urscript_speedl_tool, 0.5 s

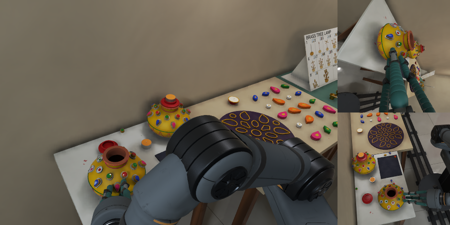R -94 575 423, -14 49 86, -41 -82 40, 30. Base. Camera 1426, 4 59 81, 100 -7 0

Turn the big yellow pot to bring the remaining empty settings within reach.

speedl(in_tool([0.002, -0.001, -0.023, 0.00, 0.00, 0.00]), a=5)
rq_move(196)
set_base([0.000, 0.000, 0.000])
